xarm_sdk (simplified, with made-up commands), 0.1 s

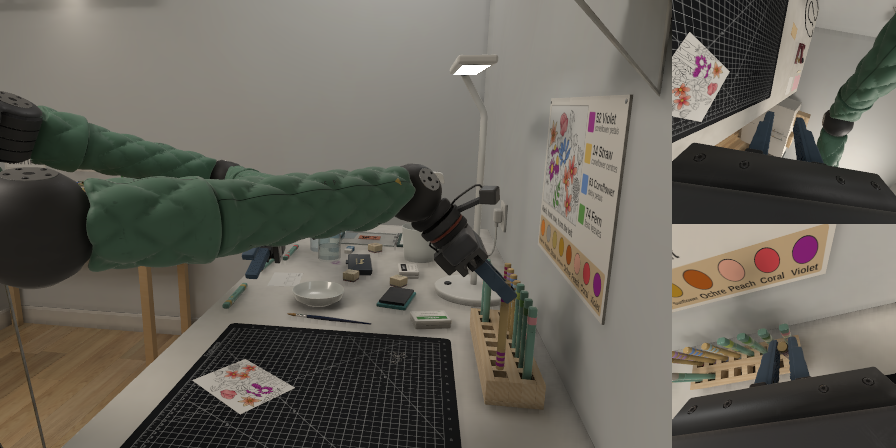R 1112 45 179, 71 1 -71, 2 -100 0, 13. L 709 35 203, 2 -94 -35, 1 -35 94, 28. Base. Camera 997 -750 457, -18 96 -22, 98 19 0
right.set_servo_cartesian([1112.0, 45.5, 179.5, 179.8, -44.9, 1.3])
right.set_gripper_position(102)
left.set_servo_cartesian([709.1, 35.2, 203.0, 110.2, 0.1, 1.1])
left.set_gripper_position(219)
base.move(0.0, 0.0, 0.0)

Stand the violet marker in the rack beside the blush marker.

right.set_servo_cartesian([1112.1, 45.4, 168.6, 179.8, -44.9, 1.3])
right.set_gripper_position(4)
left.set_servo_cartesian([709.1, 35.2, 203.0, 110.3, 0.1, 1.1])
